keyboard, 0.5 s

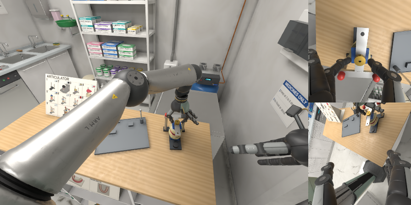R 260 331 197, -57 74 35, 82 52 23, 126, tips 0 -75 145, 23 74 147, 0 74 147, -23 74 147. L 129 538 509, 0 100 -1, -100 0 5, 39, tips 0 29 145, 23 -101 131, 0 -28 147, -23 -103 129. Base. Camera 695, 0 62 78, 100 0 0

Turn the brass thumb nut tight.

L> s1 x19 thumb 0 -9 -1 index 0 2 1 middle 0 13 -2 ring 0 0 1
